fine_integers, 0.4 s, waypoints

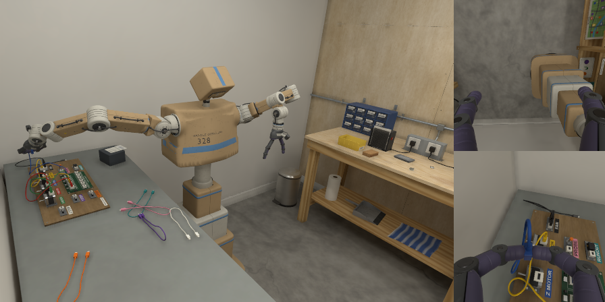R -309 -811 202, -78 -13 -61, -18 98 2, 4, tips 0 -12 129, 0 9 131. L 314 262 195, 0 0 -100, 0 -100 0, 126, tips 0 75 146, 0 -74 147. Base. Camera 1316 -889 814, -72 58 -38, 61 79 6
-30856,-81063,20211,2116,-22205,732,437,0,-1221,12937,0,876,13056,31357,26205,19532,31409,24,-27,12610,0,7456,14602,0,-7402,14656,0,0,0

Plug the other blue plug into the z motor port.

-30574,-77709,11916,-208,-21869,-293,0,0,324,11913,0,-1621,10962,31340,26210,19528,31419,23,-41,12610,0,7456,14602,0,-7402,14657,7,3,3
